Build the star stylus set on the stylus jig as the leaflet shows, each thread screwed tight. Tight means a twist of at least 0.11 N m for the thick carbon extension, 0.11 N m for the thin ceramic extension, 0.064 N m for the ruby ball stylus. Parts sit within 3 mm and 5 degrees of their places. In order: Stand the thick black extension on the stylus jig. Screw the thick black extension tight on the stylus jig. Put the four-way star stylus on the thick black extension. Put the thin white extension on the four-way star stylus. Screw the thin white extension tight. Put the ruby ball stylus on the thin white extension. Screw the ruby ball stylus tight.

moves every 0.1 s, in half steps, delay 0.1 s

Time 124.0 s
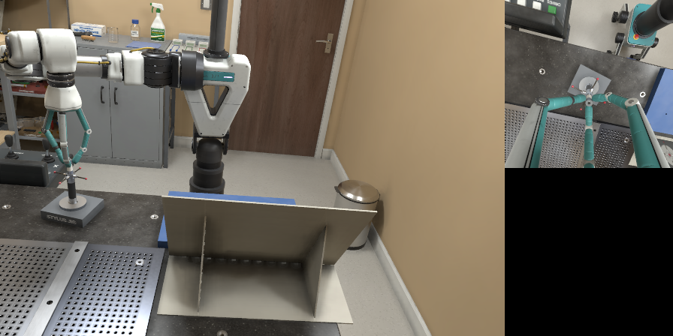C527 R395631492500600500599500485016t500486699i512508700m487507699e342588557

R502498501499354502500t500498501i502501500m498501500
R501498503499352502500
R501498503500352500500
R503496503500352500500t500499500
R503496503500354500500
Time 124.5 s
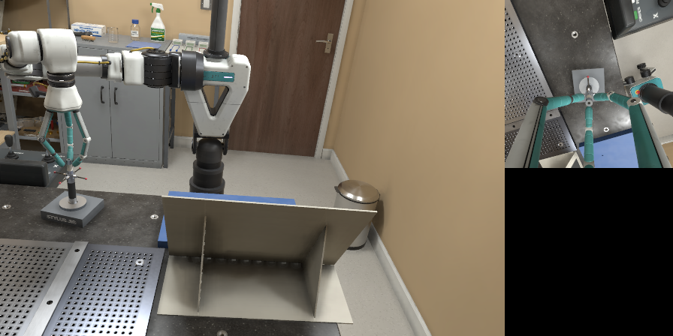C527 R395631492500600500571500570022t500483700i515509700m485509699e342588557

R503498503500354500500
R501498503499354502500
R501498503499352502500e495496507
R501496503500352500500
R503496503500354500500
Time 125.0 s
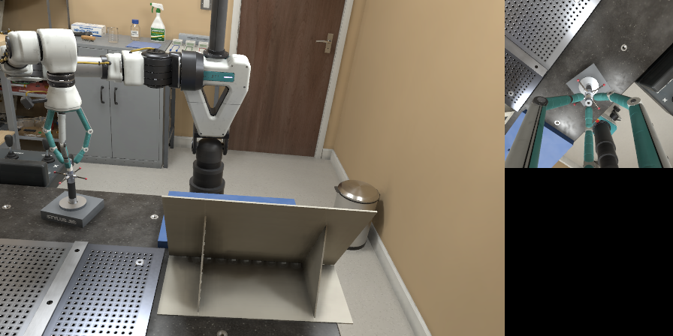C527 R395631492500600500467500594023t500482700i515509700m485509699e343588557

R503496503500354500500
R501498503500354500500
R502498501500352500500
R502498501500352500500
R504496501500352500500
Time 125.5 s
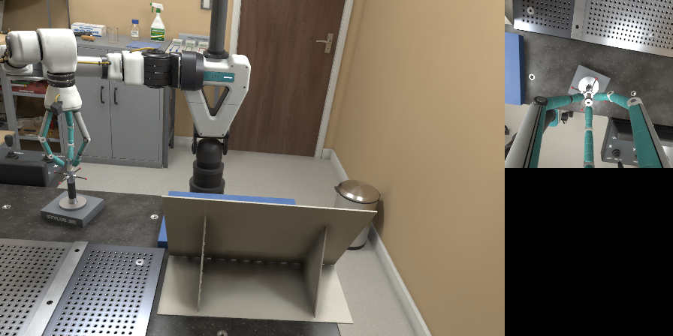C527 R395631492500600500402500521023t500482700i515509700m485509699e343588557

R503496503500354500500
R503496503500354500500e499498504
R501498503500354500500
R501498503500354500500
R501498503500354500500
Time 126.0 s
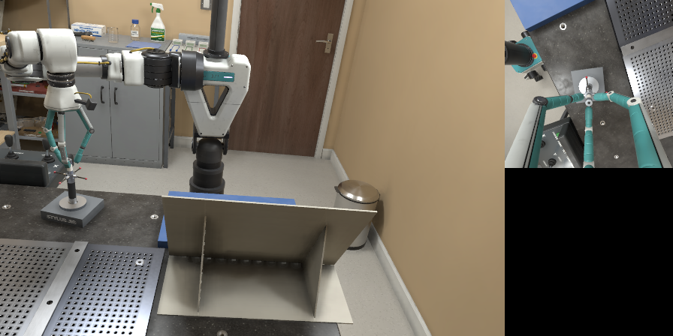C527 R395631492500600500432500427023t500482700i515509700m485509699e343588556

R501498503500352500500
R501496503499360502500t500503500i498498500m502499500
R503496503499394502500t500505500i496497500m504498500
R504496501500436500500t500505500i496497500
R504498501500470500500t500505500i495498500m504497500
